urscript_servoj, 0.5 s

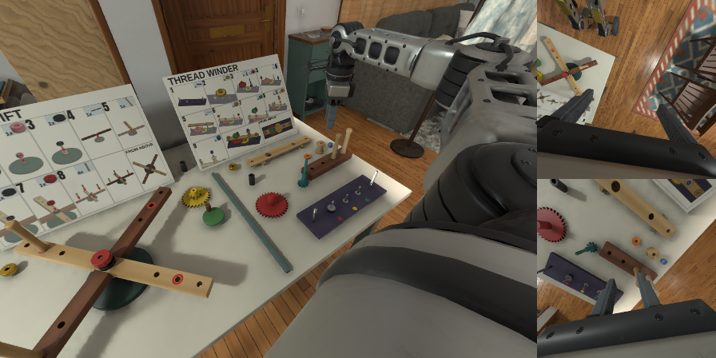R joints 93 80 -94 65 -89 90 -53, 394 -606 174, 0 0 -100, 61 -79 0, 36. L joints -4 143 18 68 140 -114 1, 340 405 546, 0 0 -100, 0 100 0, 110. Torso joints 427. Base. Head -45 44. Camera 98 -58 505, 51 -51 -69, -71 -71 0
servoj([1.6259, 1.3962, -1.6336, 1.1332, -1.5561, 1.5696, -0.9194]) # right
rq_move(171) # right
servoj([-0.0617, 2.5011, 0.3156, 1.1898, 2.4421, -1.9974, 0.0118]) # left
rq_move(0) # left
set_torso([0.427])
set_base([0.000, 0.000, 0.0000])
set_head([-0.7842, 0.7622])

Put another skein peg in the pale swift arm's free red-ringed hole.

servoj([1.5524, 1.4009, -1.6441, 0.9830, -1.5249, 1.4941, -1.0748]) # right
set_base([0.000, 0.000, 0.0001])
set_head([-0.7813, 0.7616])
